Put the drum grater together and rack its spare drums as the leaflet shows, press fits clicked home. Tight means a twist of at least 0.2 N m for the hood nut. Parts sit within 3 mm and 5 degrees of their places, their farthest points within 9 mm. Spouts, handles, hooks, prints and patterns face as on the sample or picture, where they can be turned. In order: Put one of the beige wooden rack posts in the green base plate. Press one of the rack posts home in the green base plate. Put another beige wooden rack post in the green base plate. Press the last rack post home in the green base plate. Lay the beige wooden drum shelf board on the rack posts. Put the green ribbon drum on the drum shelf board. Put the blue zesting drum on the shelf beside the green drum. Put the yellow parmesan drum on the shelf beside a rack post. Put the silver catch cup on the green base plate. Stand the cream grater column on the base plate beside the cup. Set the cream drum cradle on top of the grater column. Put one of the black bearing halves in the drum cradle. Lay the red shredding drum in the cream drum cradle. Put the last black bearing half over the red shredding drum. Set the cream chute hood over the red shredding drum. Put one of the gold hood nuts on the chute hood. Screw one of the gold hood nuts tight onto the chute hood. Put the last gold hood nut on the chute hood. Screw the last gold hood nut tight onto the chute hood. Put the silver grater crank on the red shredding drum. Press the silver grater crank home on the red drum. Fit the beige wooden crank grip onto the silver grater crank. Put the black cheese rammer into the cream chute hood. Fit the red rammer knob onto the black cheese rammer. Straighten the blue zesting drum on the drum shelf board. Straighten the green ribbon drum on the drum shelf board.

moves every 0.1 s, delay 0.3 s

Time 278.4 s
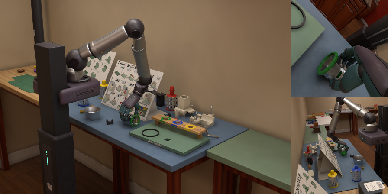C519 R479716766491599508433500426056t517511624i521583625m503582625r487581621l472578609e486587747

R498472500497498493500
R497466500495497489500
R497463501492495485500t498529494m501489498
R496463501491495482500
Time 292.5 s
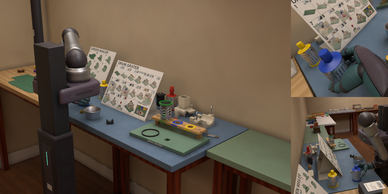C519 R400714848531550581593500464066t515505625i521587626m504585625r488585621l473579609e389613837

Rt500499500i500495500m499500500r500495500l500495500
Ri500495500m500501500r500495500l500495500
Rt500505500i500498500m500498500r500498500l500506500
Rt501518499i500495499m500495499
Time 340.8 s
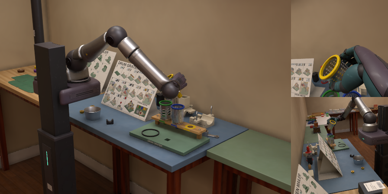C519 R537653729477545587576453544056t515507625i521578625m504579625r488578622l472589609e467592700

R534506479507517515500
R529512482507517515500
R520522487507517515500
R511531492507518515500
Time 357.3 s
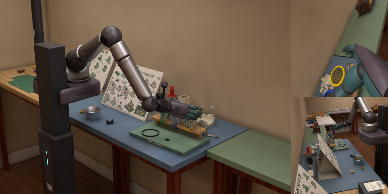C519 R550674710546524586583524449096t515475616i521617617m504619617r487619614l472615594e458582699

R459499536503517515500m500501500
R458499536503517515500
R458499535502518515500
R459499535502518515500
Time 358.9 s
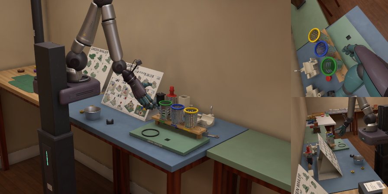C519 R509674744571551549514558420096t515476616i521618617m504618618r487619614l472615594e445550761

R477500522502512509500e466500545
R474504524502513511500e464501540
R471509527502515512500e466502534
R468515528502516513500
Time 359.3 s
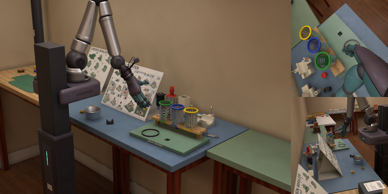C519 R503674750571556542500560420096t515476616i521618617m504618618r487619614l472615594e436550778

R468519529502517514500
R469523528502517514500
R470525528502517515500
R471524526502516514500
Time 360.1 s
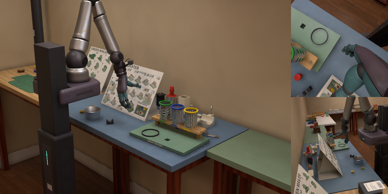C519 R483686767563575520455556431096t515476616i521618617m504618618r487619614l472615594e429552789

hold
hold
hold
hold
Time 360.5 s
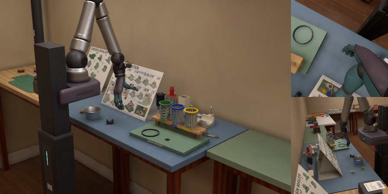C519 R478690771559580514443553437096t515476616i521618617m504618618r487619614l472615594e433553788

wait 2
R500500498
R501501498
hold
R500500498
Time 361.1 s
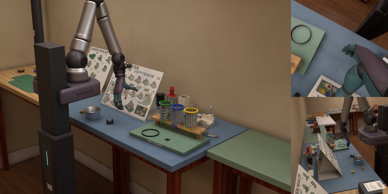C519 R478690772558580515443553437096t515476616i521618617m504618618r487619614l472615594e433552788

hold
hold
B498500500
R500500499 B488500500
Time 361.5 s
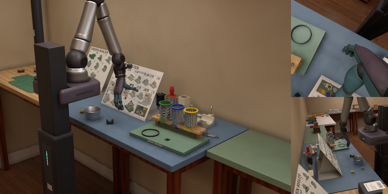C519 R478691771558580515443553437096t515476616i521618617m504618618r487619614l472615594e434553788

B472501500
B457502500
R496498496501500499500 B452502500
B457501501
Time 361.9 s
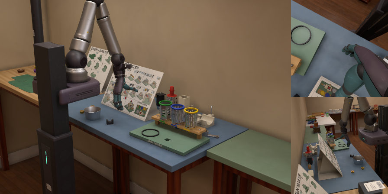C519 R476691769558580514443552437096t515476616i521618617m504618618r487619614l472615594e430553784

B472501501
B489500500
hold
hold
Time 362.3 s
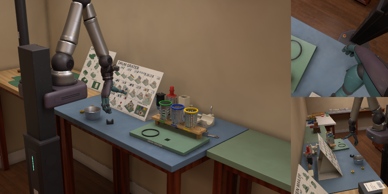C519 R461690755559580515444554437096t515476616i521618617m504618618r487619614l472615594e417552772

hold
hold
hold
R500500499
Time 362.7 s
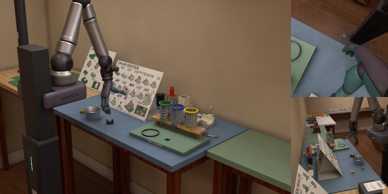C519 R462691757558580515443553437096t515476616i521618617m504618618r487619614l472615594e417553773

hold
hold
hold
R497501502500502501500
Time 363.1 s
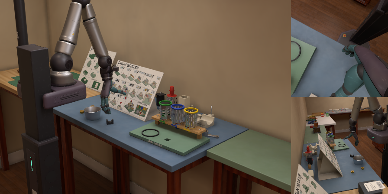C519 R462691756558580515443553437096t515476616i521618617m504618618r487619614l472615594e417553773

R493502505501504503500
R486504512501508507500
R480506517502512510500
R475508522502516513500
R472509525503518514500
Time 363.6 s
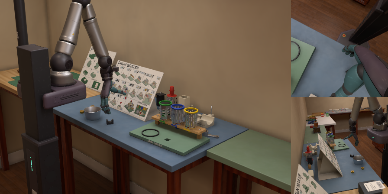C519 R461691757557581514441552439096t515476616i521618617m504618618r487619614l472615594e418552771

R470509527503519515500
R469509528503519516500e546512467
R469509528503519516500e549517467
R469510528503519516500e550522469
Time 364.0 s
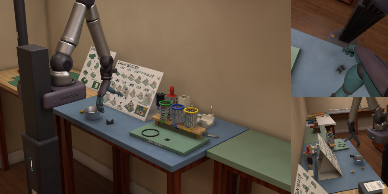C519 R452694765548588506424544452096t515476616i521618617m504618618r487619614l472615594e428553764

R470510529504519516500e549527471
R469510529504519516500e548531473
R469510528504519516500e547535474
R469510527503519516500e545538476
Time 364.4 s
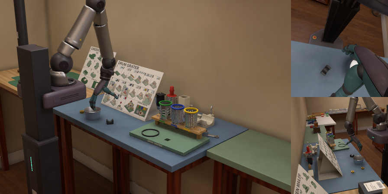C519 R442698774532595500409531471096t515476616i521618617m504618618r487619614l472615594e443560754

R470511526503519516500e542541479
R472511525503518515500e539542481
R477513520503515512500e533541485
R482514515502511509500e528538487
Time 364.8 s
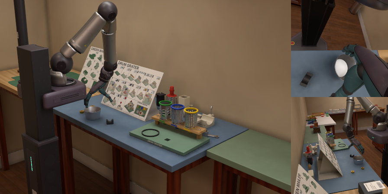C519 R431701783515599498401515492096t515476616i521618617m504618618r487619614l472615594e458571747

R489513509e521530491
R494510504501503503500e514522493
R497506501e508512496
Re503506498
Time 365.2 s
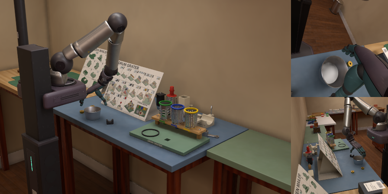C519 R424706790501600500400501509096t515476616i521618617m504618618r487619614l472615594e468584742

hold
hold
hold
hold
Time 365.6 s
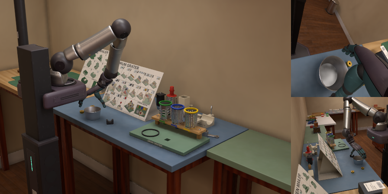C519 R423708791500600500401500511096t515476616i521618617m504618618r487619614l472615594e469587741

R500503498e503504499
R501507497e505509497
R502513496500500499500e509517496
R502518496e511523496
R501520497e513527494
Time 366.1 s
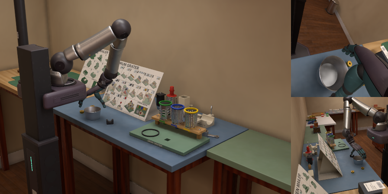C519 R423709790500600500401500510096t515476616i521618617m504618618r487619614l472615594e470588741

R500520498e512528495
R499516499e510524494
R499511499e507518495
R499506500e504511497
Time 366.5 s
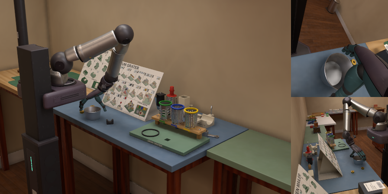C519 R423715790500600500401500510096t515476616i521618617m504618618r487619614l472615594e474596739

hold
hold
hold
hold
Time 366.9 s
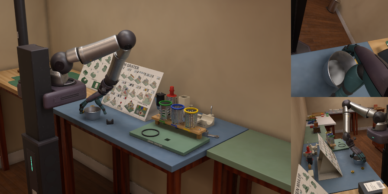C519 R423718790500600500401500510096t515476616i521618617m504618618r487619614l472615594e476600738

hold
Rt500505503i500494504m500496503r500496503l500495504
hold
R500500499i500493504m500495504r500496503l500495504
Ri500493504m500495503r500495503l500496503
Rt500501501i500494503m500495503r500495503l500496503
Rt500501501i500499500m500494503r500495503l500493505
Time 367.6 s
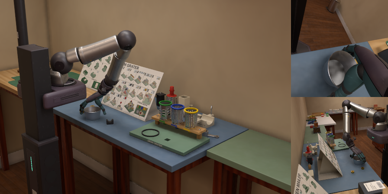C519 R423718790500600500401500510096t515480618i521613620m504615620r487616617l472611598e476600738

Rt500502501m500495502r500495503
Rt500505503m500495501r500495502
Rt500505503i500502499m500495501r500494501
Rt501502502m500495501r500495500
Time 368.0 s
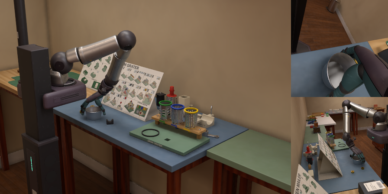C519 R423718790500600500401500510096t515481619i521608623m504608624r487610620l472604602e476600738

Rt501499499m500494500r500495500
Rr500495500l500503498
Rm500496500r500495500
Rm500495500r500495500
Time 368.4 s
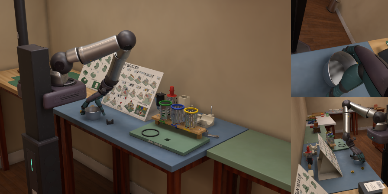C519 R423718790500600500401500510096t515484622i521611621m504602626r488603622l472602603e476600738

Rm500495500r500495500l500502499
Rt500501500m499500500r500499500l500502499
Rt500509502i500496501m500499500r500504500l500501500
Rt500517504i499492502m500497500l500498501
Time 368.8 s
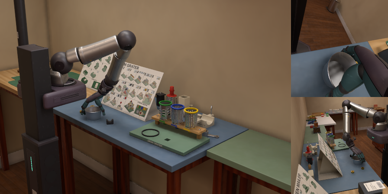C519 R423718790500600500401500510096t515483620i521611621m504597625r488596622l472605602e476600738

Rt500521504i499489503m500494500
Rt500515503m500492500l500499500
Ri500494502m500489500l500501499
Rt500515504i500490504m500485499r500496500l500502499
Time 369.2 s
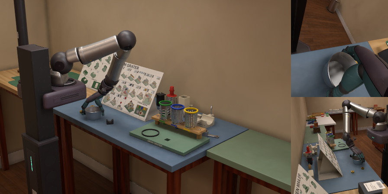C519 R423718790500600500401500510094t516492623i521605623m504598625r488599622l472605602e476600738

hold
Rm500486500
Rm500488500
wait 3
R499498499
R499495499e500499494
R502489497500501500500e499497485
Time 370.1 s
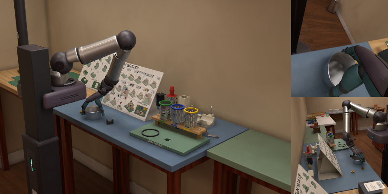C519 R423718790500600500401500510096t516488623i521607623m504597626r488596622l472606601e476600737

R507482493500503500500e496493474
R516477486500506500500e491486462
R527474478500509499500e486483449
R536475470500512500500e482489433
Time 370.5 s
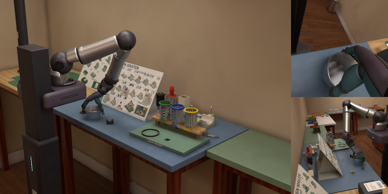C519 R424715789500600500401500511096t516488623i521607623m503597626r488596622l472606601e475600734

R543476464500514500500e476490428
R547478460500515500500e471490431
R549478459499516500500e468489439
R549478459499516500500e467497440
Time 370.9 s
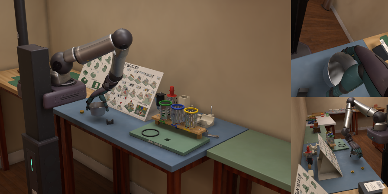C519 R434707781500600500403500523096t516488623i521607623m503597626r488596622l472606601e470595714

R549479460499516500500e467499447
R547480461500515500500t499520504m501488500l500499501
R544482463500514499500
R542487465500514499500
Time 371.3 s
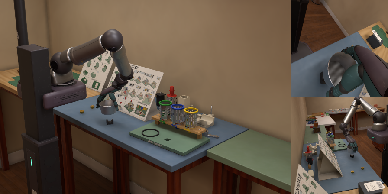C519 R451700767500600500408500540096t516488623i521607623m503597626r488596622l472606601e459593694

R541493466499513499500i499487504l500498501
R543500465499514500500
R547505462500514500500
R550509459500516500500t500519504i499485504l500502499
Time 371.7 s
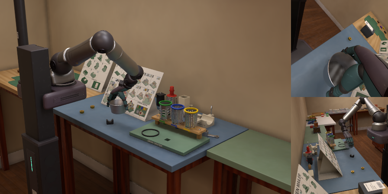C519 R465695755500600500416500554096t515488623i521608623m504597626r488596622l472605602e451592684

R552510457500516499500
R553511456499517499500e498528483
R553511456499517499500t500520504i499488503l500499501e500534483
R551512458500516500500
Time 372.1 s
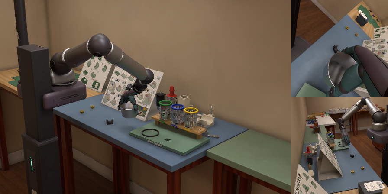C519 R481697742500600500427500568096t515487622i521607624m504597626r488596622l472606601e449596680

R546513461500514500500
R537514469500512500500
R526515479499508499500
R515515488499505499500
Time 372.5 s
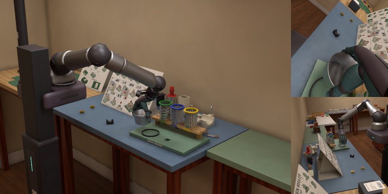C519 R499702728500600500440500580096t515488622i521606624m504597626r488596622l472605602e449607675

R507512495
R502508498
hold
hold
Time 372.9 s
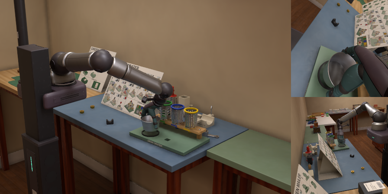C519 R506707723500600499447500585096t515488623i521605624m504597626r488596622l472605602e451612676

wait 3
Rt501519504i498489503
R498499502
hold
hold
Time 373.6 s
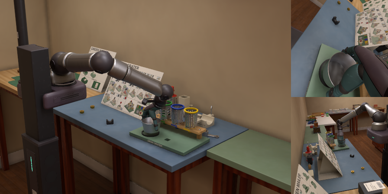C519 R506708722500600499447501585096t515488623i521605624m504597626r488596622l472605602e452613676

hold
hold
R498500500
R497502501501500500500
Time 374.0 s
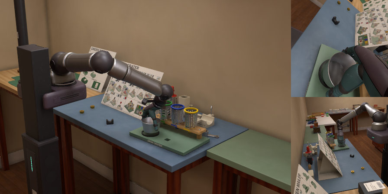C519 R506708723500600499447501585096t516488623i520606623m504597626r488596622l472605602e452613676

R497504501
R497505502t499518504i500488504
R497506501
R497507501
R498507501
R498507501
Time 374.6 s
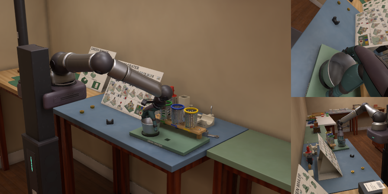C519 R505709723500600500447500585096t516487622i521608623m504596626r488596622l472605602e452614675

R499505501
hold
R499501500
R499501500500500500500
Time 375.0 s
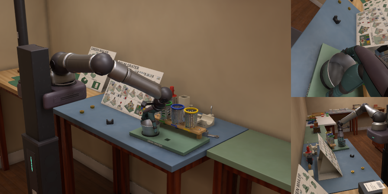C519 R505712723500600500447500585096t515486622i521608623m504596626r488596622l472605602e452615675

hold
hold
R499499500
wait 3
Rt500516504i499487504m500492500
R499500500t500507502i500495502m500497500
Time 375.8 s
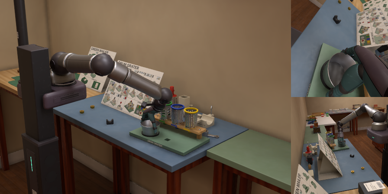C519 R505712723500600500447500585096t515486622i521609623m504596626r488596622l472605602e452616675

R499501500500500500500t500499500i500501500m500501500r500501500l500501500e498506497
Rt500498499i500502498m500503500r500503500l500503498e498506497
Rt500497499i500504497m500505500r500505500l500505497
Rt500495496i500513491m500518494r500519495l500513490
Rt500496495i500514489l500509493
Ri500514487l500502498
Ri500501497
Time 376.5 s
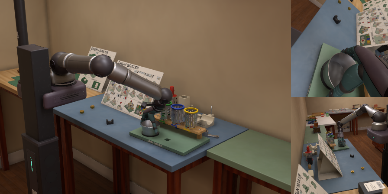C519 R505712723500600500447499585096t515479619i521613621m504601626r488600622l472608600e452617675

Rt500500499i500492505
Rt499502501i500489508
Rt497503502
hold
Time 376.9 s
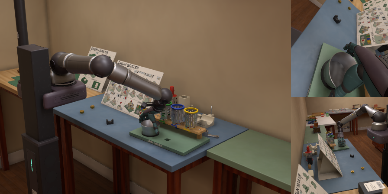C519 R505712723500600500447500585096t515476616i521624612m504615620r487615617l472613596e452617675

Rt501502501
hold
hold
Re498506497
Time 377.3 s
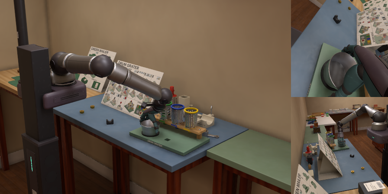C519 R505712723500600500447500585096t513478617i521615618m504616620r487615617l472612596e452617675

R499497501
R499494501
R499487500
R499480500
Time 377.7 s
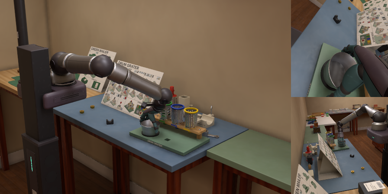C519 R505712723500600500447500585096t515479618i521615618m504616620r487615617l472612596e451618674

R499474500
R499472500
R499476500
R499482500
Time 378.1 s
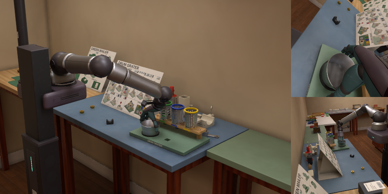C519 R505708723500600500447500585096t515479618i521615618m504616620r488615617l472612596e450615674

R499489501
R499494501
hold
hold
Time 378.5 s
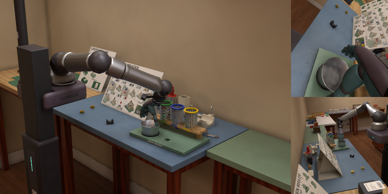C519 R505701723500600500447500585096t515479618i521615618m504616620r488615617l472612596e449611673

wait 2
Rt500501502i501498502m501499501r500495501
Rt500504503i502495504m501496502r500470502l500488507
Rt500507505i502493505m502493504r501434481l504452508
Rt500508504i502493504m502492504r502434455l507430485
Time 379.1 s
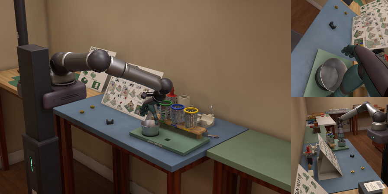C519 R505700723500600500447500585096t515479618i521615619m504616620r488615617l472612596e449611674

Rr503460449l506444459
Rr501489468l504474460
Rr501499489l500497478
Rl501500495
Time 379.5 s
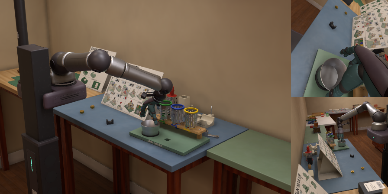C519 R505700723500600500447500585096t515486622i523608624m506608624r489544587l477550595e449611674

R498498502t500509501i500491501m500490500r500500499l500500496
R496495506500502499500t500512501i500488501m500487500
R492489512500503497500t500513501i500487500m500488500
R486481521500506495500t500512500i500489500m500488500
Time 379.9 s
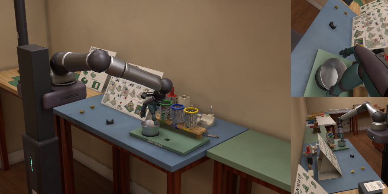C519 R505700723500600500447500585096t515488623i524606624m506606625r490540567l479539563e449611674

R480473530499508493500t500503500i500499500m500498500
R475466538499510492500t500510500i500496500m500495500r500501498l501501498
R472463543499511491500t500502500i500499500m500499500r500501500l501500499
R471461545499511491500t500509500i500494500m500495500r500500499l501500499
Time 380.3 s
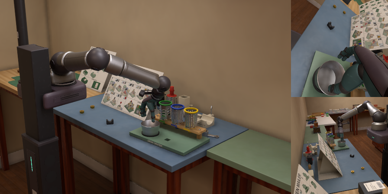C519 R502696728503600500450501587070t515504624i524589625m506589625r490540566l478539560e445605672

R471461546499511491500t500501500i500497500m500498500r500500501l500500501
R471461546500512490500t500505500i500497500m500497500l500501500e473456511
R470462546500512490500t500498500l500500501e473462510
R470461546500512490500e474464513
